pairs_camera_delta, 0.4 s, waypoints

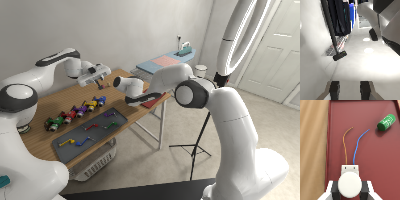R -79 -41 1000, 43 24 87, 78 39 -49, 24. L -304 -118 743, 62 47 -63, 78 -50 39, 27. Camera 646, 0 -78 -63

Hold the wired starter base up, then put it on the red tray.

R: position x=+2 y=+21 z=+20 rotation rx=+0.9 ry=+1.1 rz=+0.8 grip=-24 | L: position x=+0 y=+0 z=+0
